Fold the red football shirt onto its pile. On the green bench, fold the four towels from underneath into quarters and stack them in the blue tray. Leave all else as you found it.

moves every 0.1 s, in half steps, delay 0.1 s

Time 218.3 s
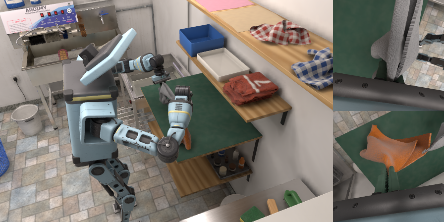C539 R513749540508595530483472594004e489723455 L484762615519595474409507458008e416740671

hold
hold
L498500502
L497500507
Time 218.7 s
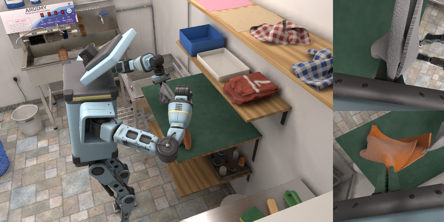C539 R513749540508595530483472594004e489723455 L484762615519595474409507458008e416740671

L495500513
L494500518
L494502518498500498500
L494502518
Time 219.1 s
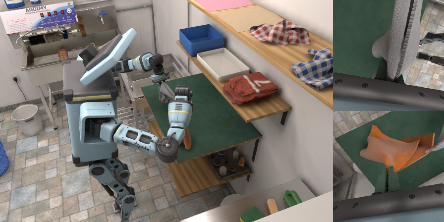C539 R513749540508595530483472594004e489723455 L483762618519595474409507458008e415740672

L494500518
R502500500 L494500518498498498500
L494500520
R502500498 L494500520496500501500
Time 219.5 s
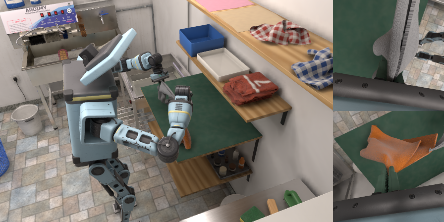C539 R513749541508595530482472594004e489723455 L481762622520594473409507458008e411740674

L494500520496500501500
L494500520
L495500522498498498500
L493500522
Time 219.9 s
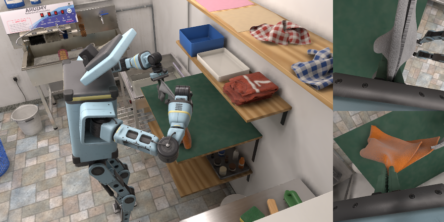C539 R513749541507595531482471594004e489723455 L480763625519594472409506459008e408739676

L493500522496498499500
L493500524
L493500524
L493500524496500499500
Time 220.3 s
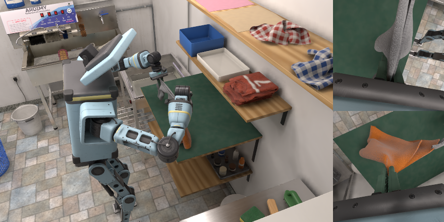C539 R512749542507595531481471594004e489723455 L479763629519594471409506458008e405739677

L495498522
L496498519
L497498513498498498500
hold
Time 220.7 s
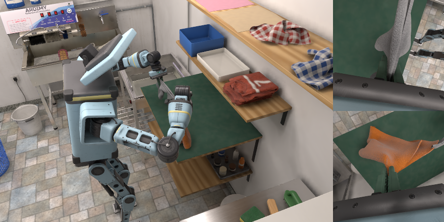C539 R512749542507595532481470594005e489723455 L478763631520593470409506459008e403739679

hold
L496498511
hold
hold
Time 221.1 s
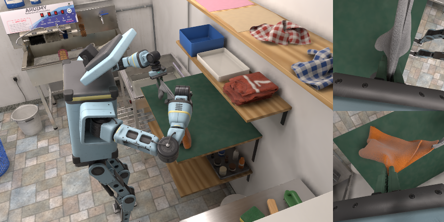C539 R512749542507595532481470594005e489723455 L478763631520593470409506459008e402739679

hold
hold
hold
hold
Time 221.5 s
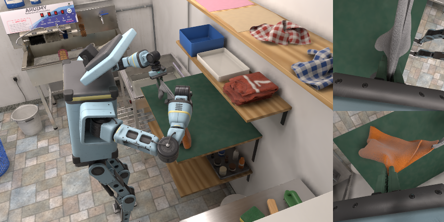C539 R512749542507595532481470594005e489723455 L478763631520593470409506459008e402739679

hold
L498498511
L497498513
L495498515
L496498517
L496498519
L494498520
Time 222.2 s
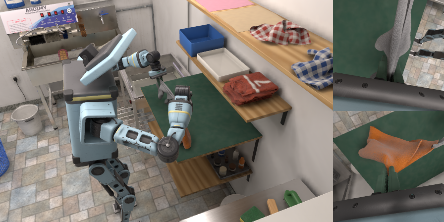C539 R512749542507595532481470593005e489723455 L478763632520593470409506459008e402738679

L494498520
L494498518
L494498518
L494498518
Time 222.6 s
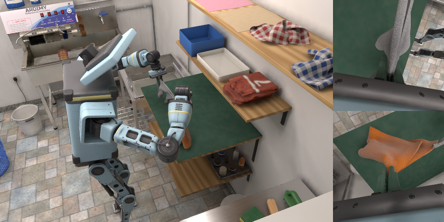C539 R512749542506594532481469593005e489723455 L478763633520593470409506459008e401738679

hold
hold
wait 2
L495498515
L496498517
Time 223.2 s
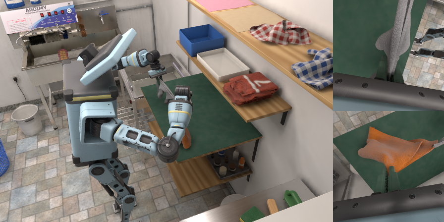C539 R512749543506594532481469593005e489723455 L477763634520593470409506459008e400738680

L494498520
L493500524
L493498524
L493498524
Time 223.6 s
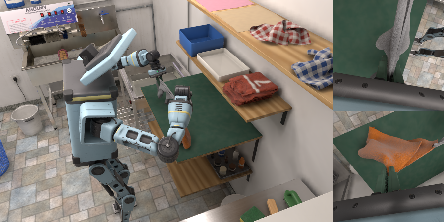C539 R512749543506594533480469593005e489723455 L477763635520593470409506459008e400738680

L494498526
L494498526
L494498526
L493498522
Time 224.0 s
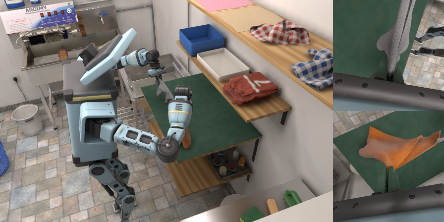C539 R512749542506594532481470593004e489723455 L476763637520593470409506459008e398737681

L494498520
hold
hold
L495498515
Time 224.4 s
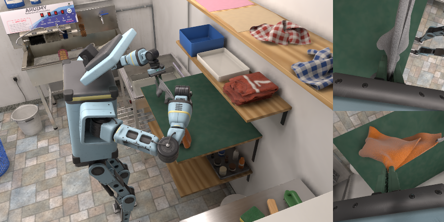C539 R512749543506594533481469593004e489723455 L476763638520593470409506459008e397737681

hold
hold
hold
hold
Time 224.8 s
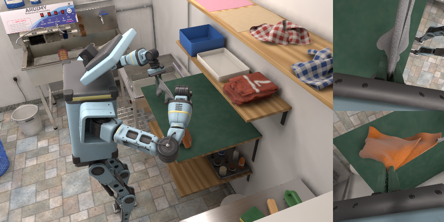C539 R512749543506594533481469593004e489723455 L476763638520593470409506459008e397737681

hold
hold
hold
hold
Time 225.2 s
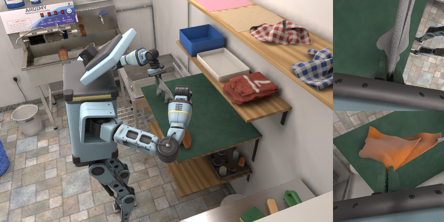C539 R512749543506594533481469593004e489723455 L476763638520593470409506459008e397737681

hold
hold
hold
hold
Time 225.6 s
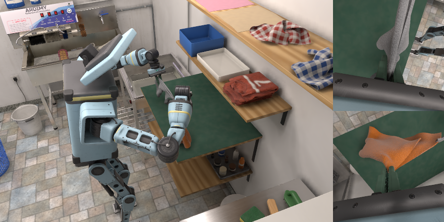C539 R512749543506594533481469593004e489723455 L476763638520593470409506459008e397737681

R506502492 L503494503
R503502503 L508490490
R498502519495504497500 L515486476
R491502535498502498500 L520484461
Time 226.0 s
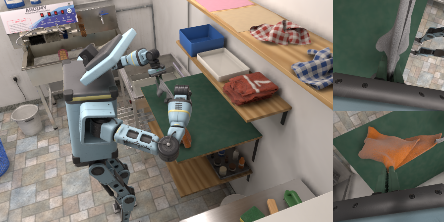C539 R512749544507595531482470594004e490723457 L477762636520593470409506458008e399737680

R485502544 L524482452
R484502547 L525482447
R484502547502500502500 L525482445
R484502549e508498537 L525482445
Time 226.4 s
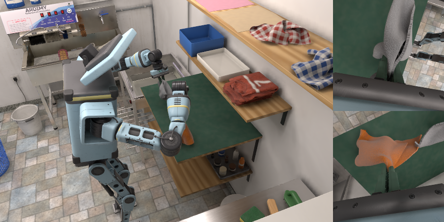C539 R509750554508595530482471594004e492724465 L482759626520593470409506458008e408738677

R484502549502500500500e508496537 L525482447
R484502547502500500500 L523486450
R486502538 L519488459
R490500527502500502500 L514490470
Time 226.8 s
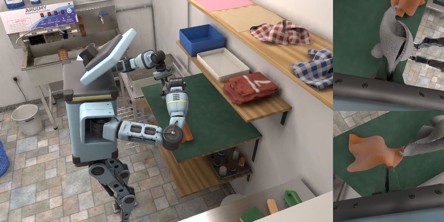C539 R505750564507595532482470594004e494724474 L487755614520593470409506458008e418738671

R495500515 L507494484
R499500504502500500500
hold
L500500500
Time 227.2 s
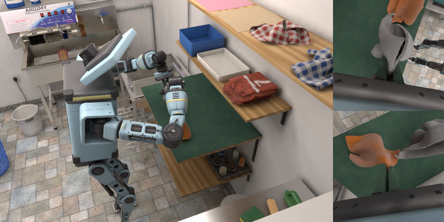C539 R505750567507594533482469593004e494724477 L489754612520593470409506458008e422738668

R504500491 L496500509
R527500420 L475500579
R554500338500500502500 L449500663
R564498301e445494328 L432500706
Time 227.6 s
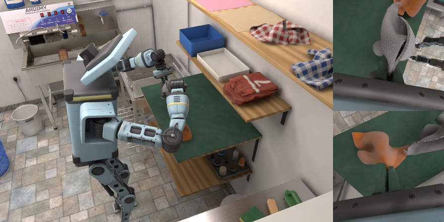C539 R509750555507594533482469593004e493724470 L485754623520593470409506458008e417737672

R554498322e439486358 L428500709
R547504354e449486399 L436500697
R526502424 L461498617
L488502540
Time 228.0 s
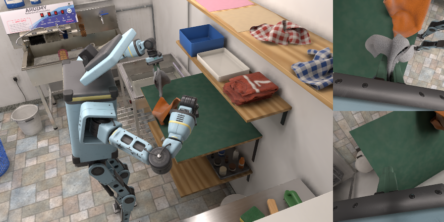C539 R519750521507594534482468593000e481722440 L471754665521593469410506458008e390730685

hold
hold
hold
hold
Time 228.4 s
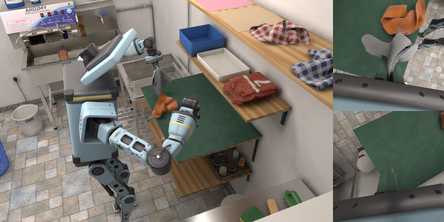C539 R520750520507594533482469593000e481722439 L471754666520593470409506458008e387729686

R500500500 L500500500
hold
L500500500
hold
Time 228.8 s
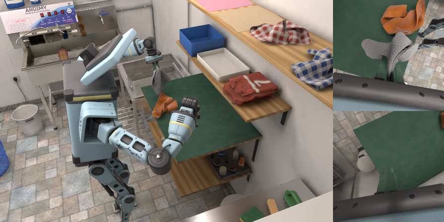C539 R520750520507594533482469593000e481722439 L471754666520593469409506458008e387729686

hold
hold
hold
hold
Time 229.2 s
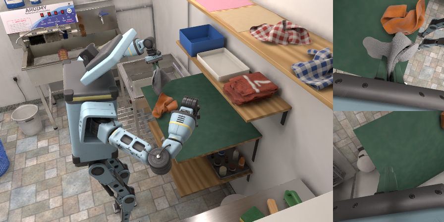C539 R520750520507594533482469593000e481722439 L471754666520593469409506458008e387729686

hold
hold
hold
hold
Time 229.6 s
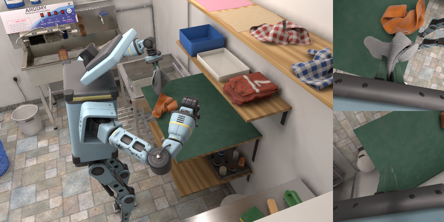C539 R520750520507594533482469593000e481722439 L471754666520593469409506458008e387729686

hold
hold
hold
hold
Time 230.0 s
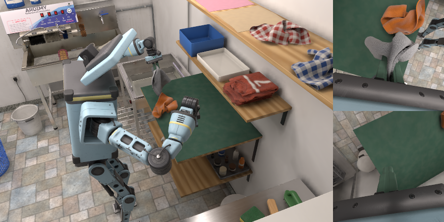C539 R520750520507594533482469593000e481722439 L471754666520593469409506458008e387729686

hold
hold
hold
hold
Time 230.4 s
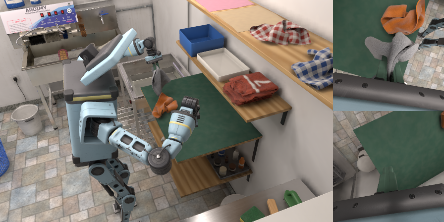C539 R520750520507594533482469593000e481722439 L471754666520593469409506458008e387729686

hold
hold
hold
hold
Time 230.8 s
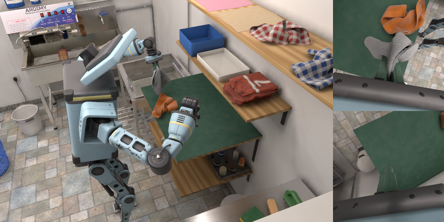C539 R520750520507594533482469593000e481722439 L471754666520593469409506458008e387729686

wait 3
L502500500
L512496497
L523492493502498498500
L536490486505496495500
L546486484505496493500
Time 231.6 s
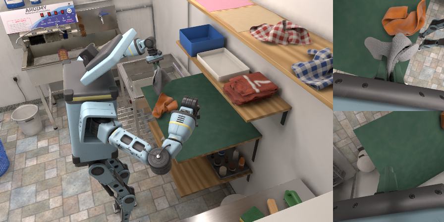C539 R520750520507594533482469593000e481722439 L473753666521593470410507458008e390730685

L551486482505496493500
L552486484505496493500
L551486482505496493500
L551484482505496493500
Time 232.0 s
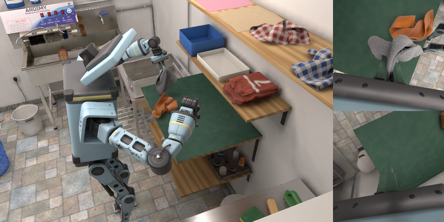C539 R520750520507594533482469593000e481722439 L484751662526593474411512456008e399731683

L551484482506496492500
L550486485504496491500
L542490486505498493500
L529492491503498495500
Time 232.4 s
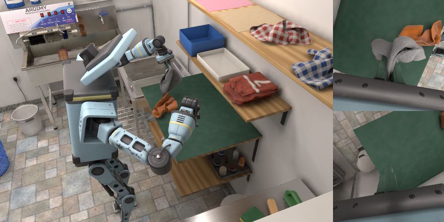C539 R520750520507594533482469593000e481722439 L495748658531592478413518454008e409730679

L515494495
hold
L500500500502500498500
hold
